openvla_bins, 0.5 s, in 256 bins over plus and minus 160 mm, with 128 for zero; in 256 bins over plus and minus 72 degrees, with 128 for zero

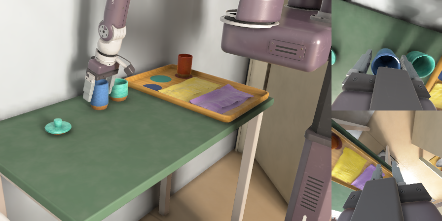R 341 -271 1392, -6 91 42, 97 -5 25, 30. L -222 -58 1137, -29 79 54, 56 -31 77, 82. Base. Camera 480, 6 -91 -41

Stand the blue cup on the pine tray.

128 128 128 128 128 128 81 128 124 126 128 128 128 139 128 128 128
